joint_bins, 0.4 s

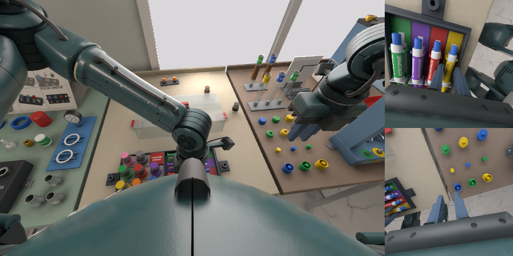R joints 84 71 -75 132 -85 98 61, 328 -264 996, 0 0 -100, 2 -100 0, 22. L joints 101 9 -115 122 94 -61 25, 253 -3 881, -12 -1 -99, -99 -12 12, 22. Torso joints 392. Base. Head 0 52. Camera 104 0 1313, 62 0 -79, 0 -100 0

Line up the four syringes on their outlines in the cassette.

128 128 128 128 128 128 128 51 130 129 131 129 132 126 126 52 128 128 128 128 128 128
